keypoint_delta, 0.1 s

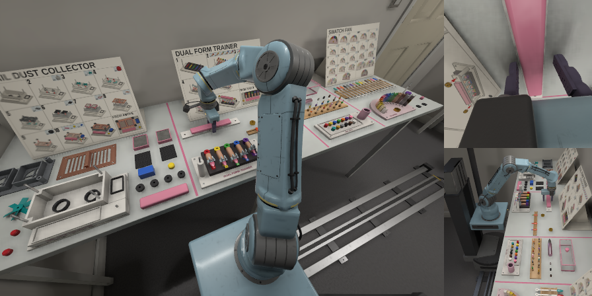R -57 480 585, 0 100 0, 39 0 -92, 53. Base. Camera 502, 0 75 66, 100 0 0

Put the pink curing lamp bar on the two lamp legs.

R500508499
